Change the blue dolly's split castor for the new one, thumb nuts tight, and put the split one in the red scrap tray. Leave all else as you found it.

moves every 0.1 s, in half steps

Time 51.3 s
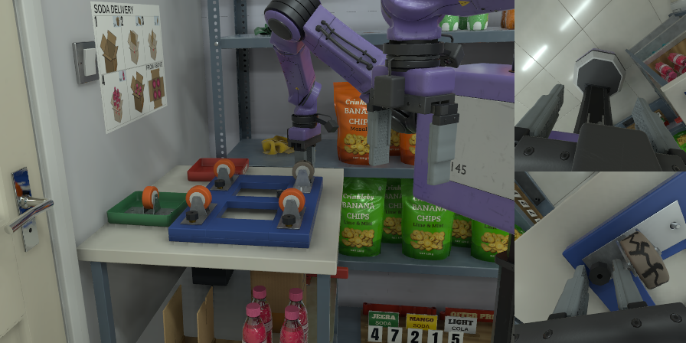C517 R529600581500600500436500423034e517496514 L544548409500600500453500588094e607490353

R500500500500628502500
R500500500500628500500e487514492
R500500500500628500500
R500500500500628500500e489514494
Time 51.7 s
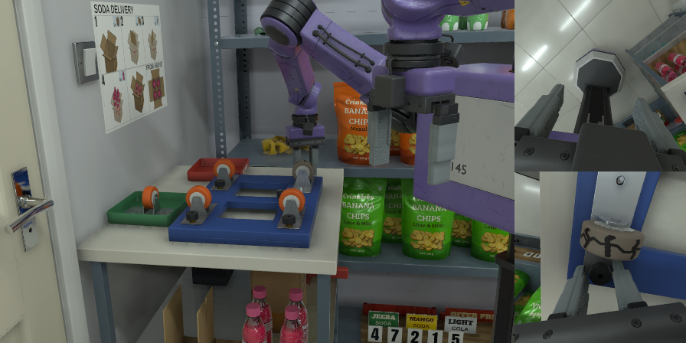C517 R529600581500600500400500492034e515499513 L545548409499600500453500588094e607490353

R500500500500628502500
R500500500500626502500e493510495
R502500498500626500500
R502500500500626500500e491510494
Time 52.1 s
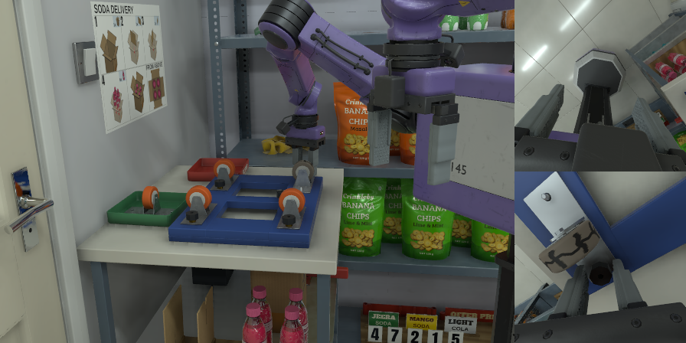C517 R530600581500600500424500565034e514500512 L545548409500600500453500588094e607490353

R500498500500628500500
R500500500500628500500e494508497
R500500500500628500500
R500500500500628500500e495508495
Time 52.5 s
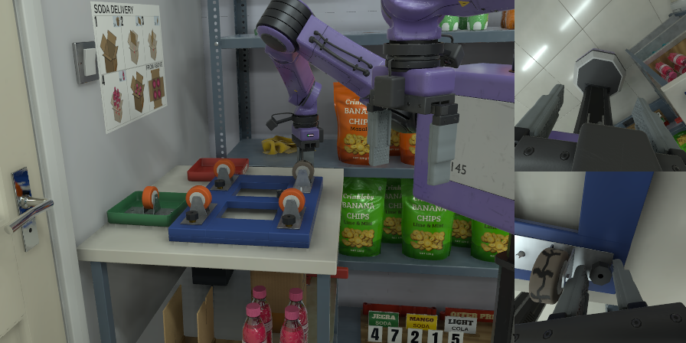C517 R530600581500600500492500600034e513502511 L544548409500600500453500588094e607490353

R500498500500628500500
R500500500500626500500e494508497
R500500500500626500500
R500500500500626500500e494508497
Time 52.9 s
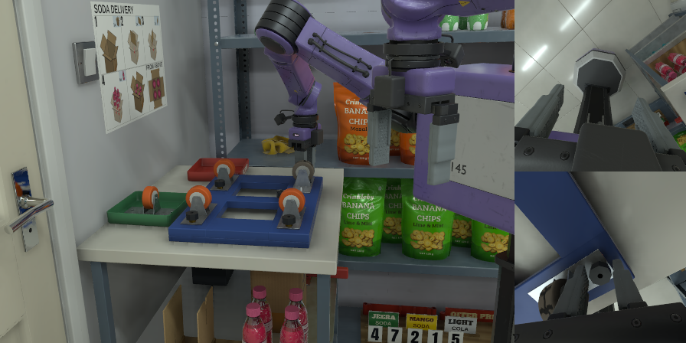C517 R529600581500600500564500576034e512503511 L544548409500600500453500588094e607490353

R500500500500604500500
R500500500500562500500
R500500500500526500500
hold
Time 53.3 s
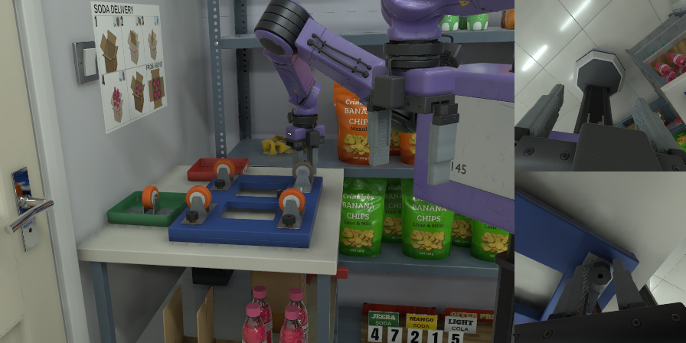C517 R529600581500600500588500547034e512503511 L544548409500600500453500588094e607490353

R500500500500500500466
hold
hold
hold
R500500500500476500500
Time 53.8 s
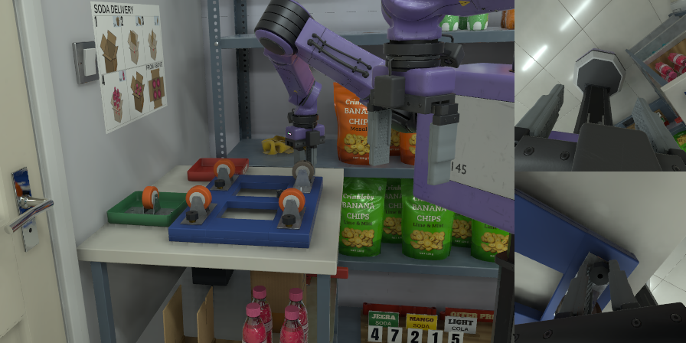C517 R529600581500600500588500548025e512503511 L545548409500600500453500588094e607490353

R500500500500430500500e500500498
R500498500500390500500
R500498500500370500500e502498500
R500500498500366500500
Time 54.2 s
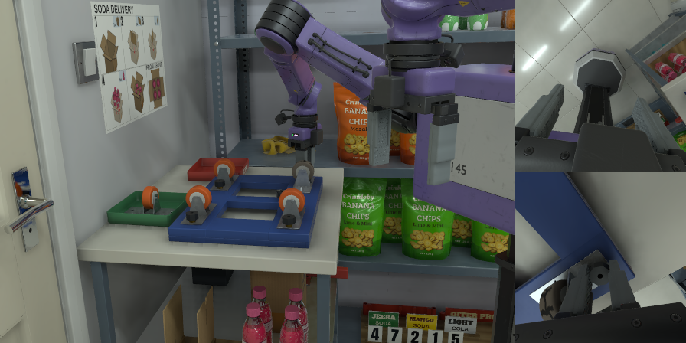C517 R529600581500600500551500586025e512502511 L545548409500600500453500588094e607490353

R500498498500364500500e502496500
R500498498500364500500
R500498498500364500500e504494503
R500498498500364500500
